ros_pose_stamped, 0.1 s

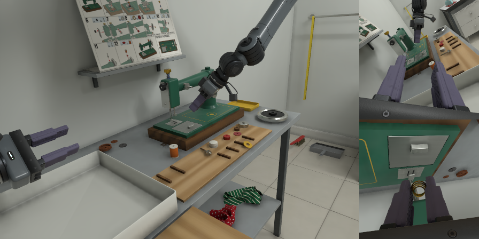R 233 -188 136, 58 32 -75, -36 93 11, 21. L 154 328 225, 1 -100 0, -72 -1 -69, 38. Base. Camera -373 507 449, 66 -66 -36, -73 -68 -7
right_pose: {position: {x: 0.2332, y: -0.1879, z: 0.1358}, orientation: {x: -0.154, y: 0.923, z: 0.117, w: 0.332}}
right_gripper: {position: 0.0209}
left_pose: {position: {x: 0.1536, y: 0.3276, z: 0.2253}, orientation: {x: 0.282, y: -0.650, z: 0.651, w: 0.275}}
left_gripper: {position: 0.0379}
base: {forward: 0.0000, left: 0.0000, turn_left: 0.000}

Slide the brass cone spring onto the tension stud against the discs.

right_pose: {position: {x: 0.2318, y: -0.1901, z: 0.1403}, orientation: {x: -0.098, y: 0.914, z: 0.151, w: 0.363}}
right_gripper: {position: 0.0197}
left_pose: {position: {x: 0.1534, y: 0.3276, z: 0.2253}, orientation: {x: 0.282, y: -0.649, z: 0.651, w: 0.275}}
